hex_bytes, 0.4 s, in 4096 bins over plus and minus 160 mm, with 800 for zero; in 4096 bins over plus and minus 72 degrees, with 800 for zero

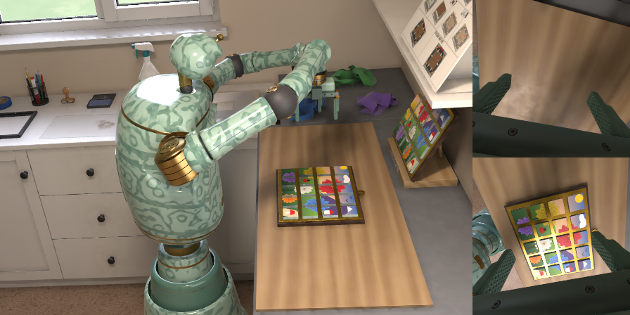R 186 854 1715, 0 100 -1, 100 0 -5, 110. L 169 963 1999, 0 100 -1, 100 0 -5, 110. Base. Camera 1099, -4 50 87, 100 8 0

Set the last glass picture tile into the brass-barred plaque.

done
